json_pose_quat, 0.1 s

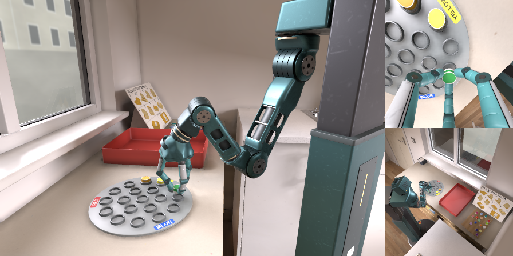R 167 396 871, 0 0 -100, -68 -74 0, 25, tips 0 -20 152, 18 11 152, -18 11 152. Base. Camera -394 735 1239, 79 -55 -27, -58 -82 -1
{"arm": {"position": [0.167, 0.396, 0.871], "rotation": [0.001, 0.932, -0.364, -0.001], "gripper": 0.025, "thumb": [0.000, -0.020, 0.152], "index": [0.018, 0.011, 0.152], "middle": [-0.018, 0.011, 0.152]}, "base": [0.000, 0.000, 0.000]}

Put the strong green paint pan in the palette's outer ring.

{"arm": {"position": [0.169, 0.395, 0.857], "rotation": [-0.001, 0.933, -0.360, 0.002], "gripper": 0.010, "thumb": [0.000, -0.012, 0.149], "index": [0.007, 0.008, 0.148], "middle": [-0.011, 0.006, 0.149]}}
